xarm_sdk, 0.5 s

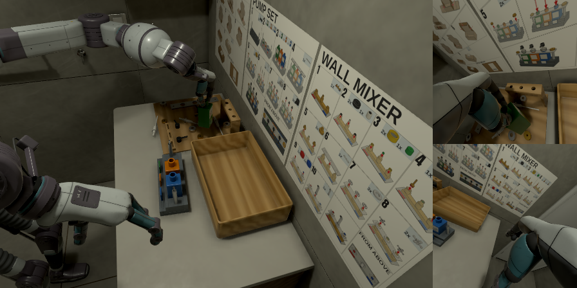R 613 -354 1210, 1 0 -100, 100 0 1, 119, tips 21 -14 152, 30 130 154, 6 130 154. L 839 277 1083, 1 0 -100, -61 -79 -1, 6, tips 20 -40 153, 23 -77 154, 9 -55 79. Camera 765 -637 1711, 10 72 -69, 99 -11 2
right.set_servo_cartesian([613.0, -353.9, 1209.8, 179.7, -0.2, 90.1])
right.set_gripper_position(850)
right.move_thumb(21.3, -13.7, 151.9)
right.move_index(29.9, 129.7, 153.6)
right.move_middle(5.8, 130.3, 154.5)
left.set_servo_cartesian([838.8, 276.7, 1083.5, -179.6, -0.2, -37.6])
left.set_gripper_position(42)
left.move_thumb(20.5, -40.2, 152.8)
left.move_index(23.5, -77.5, 154.4)
left.move_middle(8.6, -55.4, 78.8)

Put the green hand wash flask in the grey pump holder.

right.set_servo_cartesian([612.6, -354.2, 1210.1, 179.7, -0.1, 90.1])
right.move_thumb(21.2, -13.5, 151.9)
right.move_index(30.0, 129.5, 153.6)
right.move_middle(5.7, 130.2, 154.5)
left.set_servo_cartesian([818.7, 248.8, 1097.1, -179.9, -0.7, -59.9])
left.set_gripper_position(0)
left.move_thumb(23.6, -62.5, 145.3)
left.move_index(26.7, -56.6, 147.5)
left.move_middle(8.6, -55.5, 78.9)
